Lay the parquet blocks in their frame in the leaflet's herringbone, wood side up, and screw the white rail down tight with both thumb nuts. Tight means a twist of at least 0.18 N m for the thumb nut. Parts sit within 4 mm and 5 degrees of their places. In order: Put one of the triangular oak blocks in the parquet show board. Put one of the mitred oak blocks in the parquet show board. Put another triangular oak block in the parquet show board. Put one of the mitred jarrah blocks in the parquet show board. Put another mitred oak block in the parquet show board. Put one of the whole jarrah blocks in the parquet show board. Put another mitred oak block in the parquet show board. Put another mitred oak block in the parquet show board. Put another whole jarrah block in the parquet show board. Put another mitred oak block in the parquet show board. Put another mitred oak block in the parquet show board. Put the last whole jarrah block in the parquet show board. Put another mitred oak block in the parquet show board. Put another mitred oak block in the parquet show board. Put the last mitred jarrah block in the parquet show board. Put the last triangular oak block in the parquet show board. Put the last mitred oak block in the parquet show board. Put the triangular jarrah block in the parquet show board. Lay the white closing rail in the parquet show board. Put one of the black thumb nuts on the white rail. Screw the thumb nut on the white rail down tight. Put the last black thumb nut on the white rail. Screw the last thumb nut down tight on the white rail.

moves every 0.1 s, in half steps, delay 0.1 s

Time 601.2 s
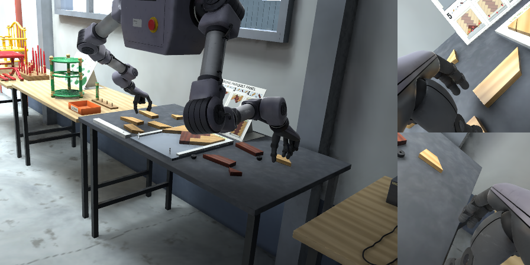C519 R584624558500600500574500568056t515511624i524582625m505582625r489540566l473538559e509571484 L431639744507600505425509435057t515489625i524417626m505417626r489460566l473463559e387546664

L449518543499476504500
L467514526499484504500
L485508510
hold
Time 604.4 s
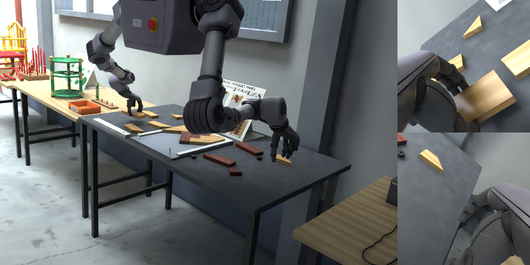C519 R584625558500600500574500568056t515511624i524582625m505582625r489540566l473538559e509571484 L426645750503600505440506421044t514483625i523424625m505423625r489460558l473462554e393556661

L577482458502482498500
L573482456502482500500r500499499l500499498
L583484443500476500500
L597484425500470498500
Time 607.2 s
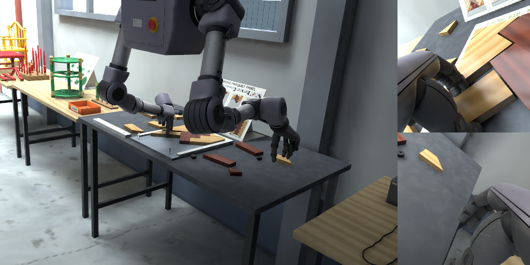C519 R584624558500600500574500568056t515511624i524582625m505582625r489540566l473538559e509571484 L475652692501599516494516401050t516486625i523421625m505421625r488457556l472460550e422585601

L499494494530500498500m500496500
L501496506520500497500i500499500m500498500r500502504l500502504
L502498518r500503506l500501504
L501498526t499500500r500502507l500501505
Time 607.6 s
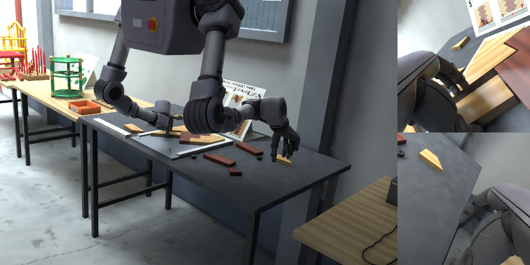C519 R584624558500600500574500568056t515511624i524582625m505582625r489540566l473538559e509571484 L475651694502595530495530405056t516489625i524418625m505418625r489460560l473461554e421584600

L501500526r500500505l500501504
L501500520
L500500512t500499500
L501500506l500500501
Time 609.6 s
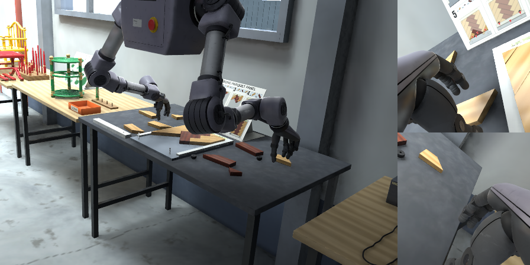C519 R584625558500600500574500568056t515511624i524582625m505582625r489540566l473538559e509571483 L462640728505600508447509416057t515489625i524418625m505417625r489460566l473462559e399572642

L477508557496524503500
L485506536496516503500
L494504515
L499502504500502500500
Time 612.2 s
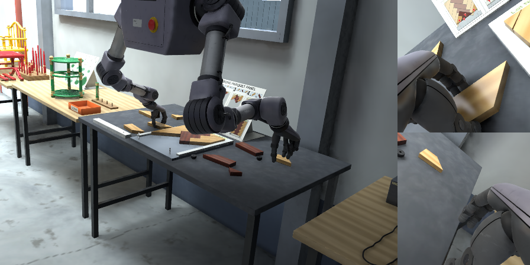C519 R584624558500600500574500568056t515511624i524582625m505582625r489540566l473538559e509571484 L458656737505600505436507423045t515483624i523423625m505423625r489460563l473462557e410575650

L500470500r500500497l500500498
L500454500r500500497l500500498
L504450487500494500500
L511464464500484500500t502480496i499509498m500509497r500499497l500499498
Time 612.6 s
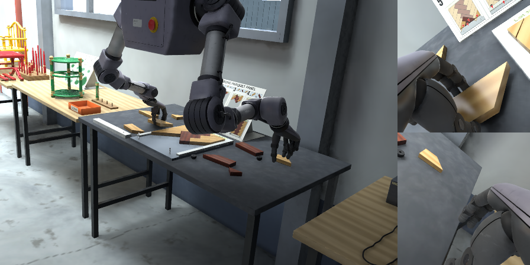C519 R584624558500600500574500568056t515511624i524582625m505582625r489540566l473538559e509571484 L459648737504600505436507423044t515483624i523424626m505424626r489460559l473462554e403572649

L524478436500472500500
L533482415500460500500
L538482404500452500500r500499499l500499498
L537484400500450500500
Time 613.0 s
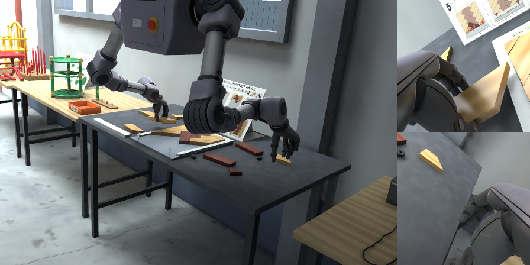C519 R584624558500600500574500568056t515511624i524582625m505582625r489540566l473538559e509572484 L464643722503600506456507410044t515483624i523424625m505424625r488459557l473461553e403577633

L536490407500454500500
L533498415500458500500
L526502434500468500500
L518504455500478500500
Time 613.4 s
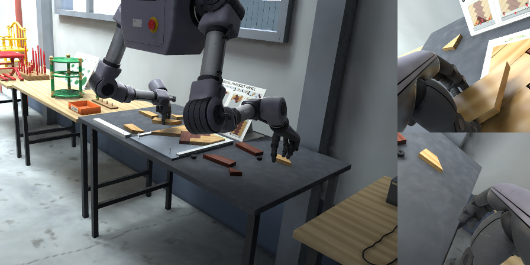C519 R584624558500600500574500568056t515511624i524582625m505582625r489540566l473538559e509572484 L471641703501600507487507401044t515483624i523424625m505424625r488458556l472460551e415584613

L510504472500486500500
L507502489
L502500498498500500500
hold
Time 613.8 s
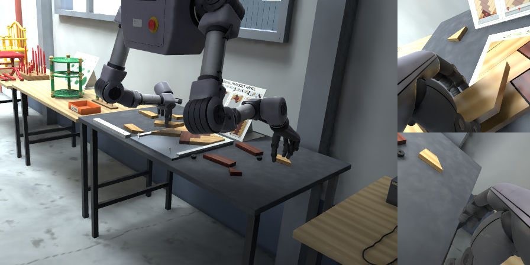C519 R584624558500600500574500568056t515511624i524582625m505582625r489540566l473538559e509571484 L473642698500600508496508400044t515483624i523424625m505424625r488458556l472460551e419585608

hold
B499496500
B497486500
B494473500
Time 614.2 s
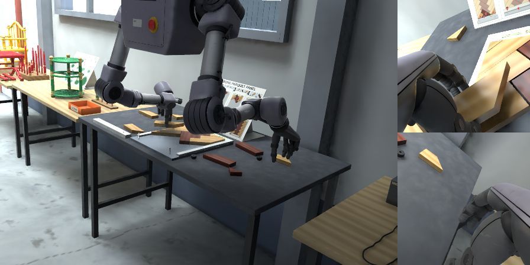C519 R584625557500600500574500568056t515511624i524582625m505582625r489540566l473538559e510572482 L473642698500600507495507400044t515483624i523424625m505424625r488458556l472460551e420585607

B491460499
B489450499
B488443500
B487440500
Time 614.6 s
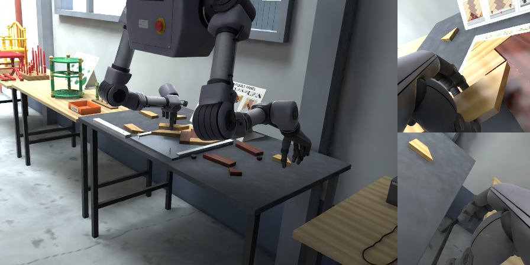C519 R594625541500600500574500568056t515511624i524582625m505582625r489540566l473538559e521572464 L483642682500600507495507400044t515483624i523424625m505424625r488458556l472460551e431585589

B487442500
B488448500
B490455500
B493467499
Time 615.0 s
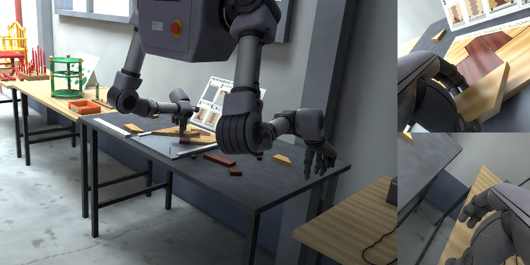C519 R607624519500600500574500568056t515511624i524582625m505582625r489540566l473538559e533571443 L495642660500600507495507400044t515483624i523424625m505424625r488458556l472460551e442585568

B496481499
hold
hold
hold
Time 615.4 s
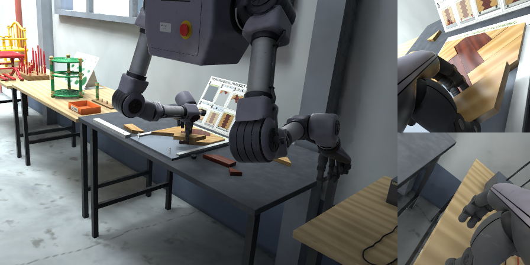C519 R610624512500600500574500567056t515511624i524582625m505582625r489540566l473538559e535571439 L499642653500600507495507400044t515483624i523424625m505424625r488458556l472460551e445585564

hold
hold
Lt503480497r500499499l500499500
hold
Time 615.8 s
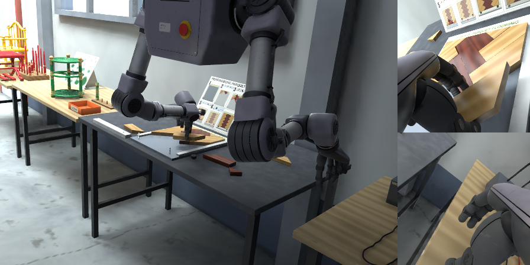C519 R610624513500600500574500567056t515511624i524582625m505582625r489540566l473538559e535571439 L499642654500600507495507400044t515483624i523424625m505424625r488458556l472460551e445585564

hold
L500522500
L498544502
L500546500
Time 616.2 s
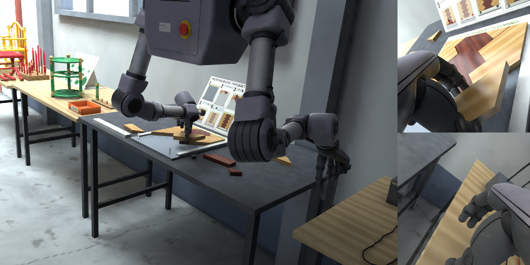C519 R610624513500600500574500567056t515511624i524582625m505582625r489540566l473538559e535571439 L499645654500600507495507400044t516483625i523424625m505424625r488457555l472460551e446585565

L500536500t501485497i499507499m500507498
L502526500t500495500i500502500m500502500
L502516500t500501500i500499500m500499500
L500508500
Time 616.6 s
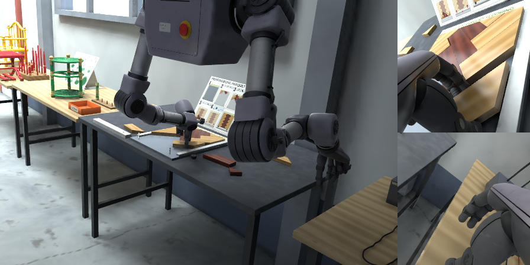C519 R610624513500600500574500567056t515511624i524582625m505582625r489540566l473538559e535571439 L499652654500600507495507400046t516484625i523423625m505424625r488457555l472460551e448586565

Li500499500m500499500
L498498500504498499500t500501500i500499500m500499500
L500494498508498499500t500503500i500497500m500497500
L501474494514500500500t500505500i500495500m500495500r500501503l500501502
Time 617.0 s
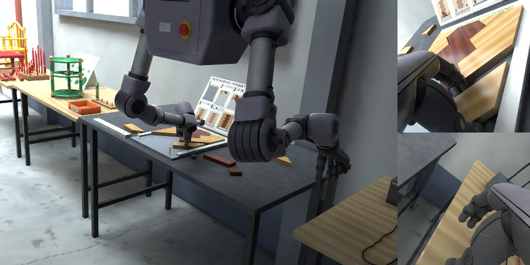C519 R610624513500600500574500567056t515511624i524582625m505582625r489540566l473538559e535571439 L499653654500600509496509400049t516486625i523422625m505422625r488457555l472460551e447586564

L493454495522500499500t500503500i500497500m500497500r500503506l500501504
L461464513528500498500t499501500r500502507l500501504
L426486536528500498500r500501506l500501504
L406500553518500500500r500500504l500501504
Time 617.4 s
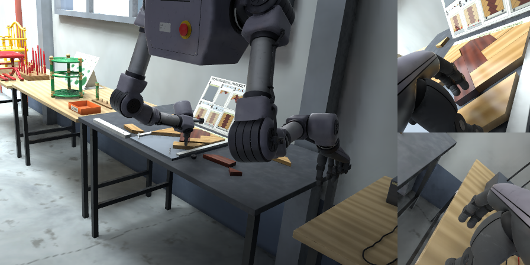C519 R610624513500600500574500568056t515511624i524582625m505582625r489540566l473538559e535571439 L494646656501597525496525403056t515489625i524418625m505418625r489460562l473461555e438582563

L412506554508500499500r500500503l500501503
L454518534l500501502
L493530511t500499500
L517526504
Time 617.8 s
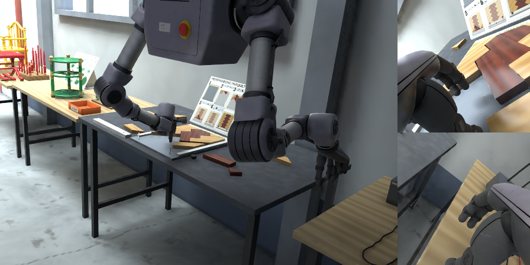C519 R610625513500600500574500567056t515511624i524582625m505582625r489540566l473538559e535571439 L480648665501595531496531405056t515489625i524418625m505418625r489460566l473462559e429579571

L519512510
L520504517
L525500519
L524500517t500500499
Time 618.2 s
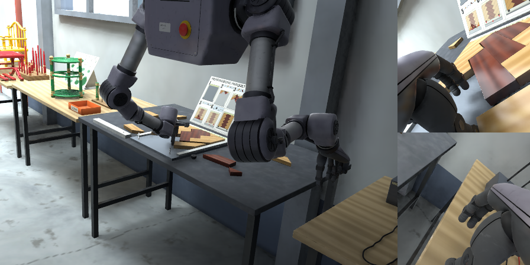C519 R610625513500600500574500567056t515511624i524582625m505582625r489540566l473538559e535571439 L484651668501595531496531405056t515489625i524418625m505418625r489460566l473462559e434581573

L522500515
L515500510
L511500507t501500500
L504500503
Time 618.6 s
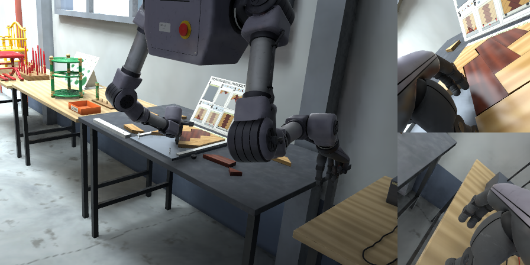C519 R610624513500600500574500567056t515511624i524582625m505582625r489540566l473538559e535571439 L488651671501595531496531405056t514489624i524418625m505418625r489460566l473462559e438583575

Lt502500500
hold
hold
L500490500t503500501
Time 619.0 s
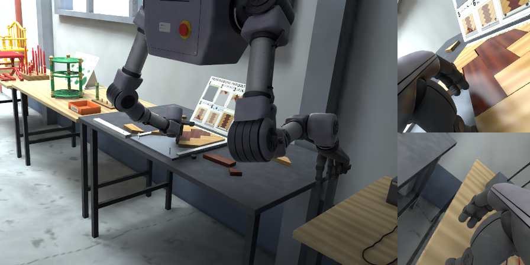C519 R610625513500600500574500567056t515511624i524582625m505582625r489540566l473538559e535571439 L488651671501595531496531405055t514488624i524418625m505418625r489460566l473462559e438583575

L496478501498500500500
L492460503488500502500
L497448504480500501500t502501500i500499500m500499500
L526456501484510500500t499501500
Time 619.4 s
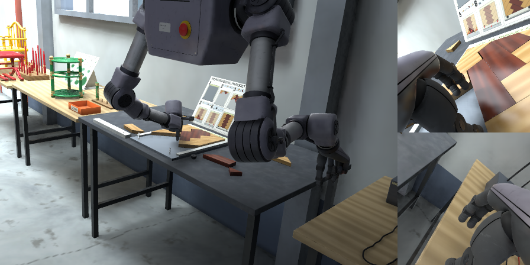C519 R610624513500600500574500567056t515511624i524582625m505582625r489540566l473538559e535571439 L487643671501597523496523403056t517489625i524418625m505418625r489460566l473462559e434581576

L560474496490520501500
L594484494494528503500
L614482495494534501500
L623484496494536501500
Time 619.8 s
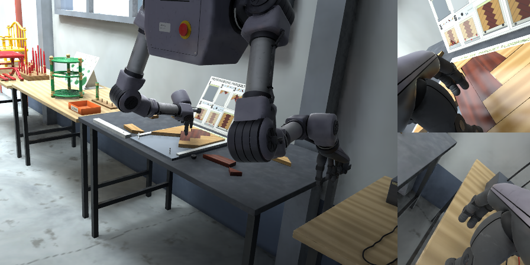C519 R610624513500600500574500567056t515511624i524582625m505582625r489540566l473538559e535572439 L506639670504598517477518404057t515490625i524417625m505417625r489460566l473462559e445585577

L621488496496538503500
L623492496496540503500
L623496496494538501500
L623500496494538501500
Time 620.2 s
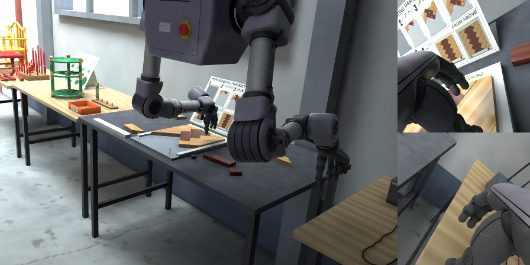C519 R610624513500600500574500567056t515511624i524582625m505582625r489540566l473538559e535572439 L532637669507599512451514414057t515490625i524417625m505417625r489460566l473462559e466589579

L623504496494538503500
L621508496497538504500
L619512497496538503500
L610514496496534503500
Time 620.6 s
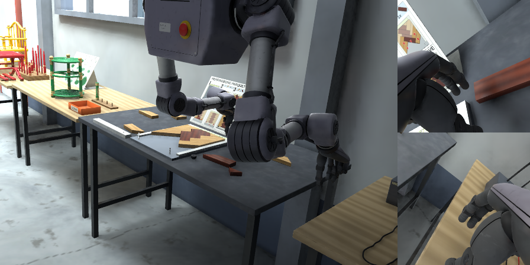C519 R610624513500600500574500567056t515511624i524582625m505582625r489540566l473538559e535572439 L559639668507600507428510431057t515490625i524417625m505417625r489460566l473462559e487586586

L592514496498528502500
L566512497498520502500
L540510499498514500500
L520506499
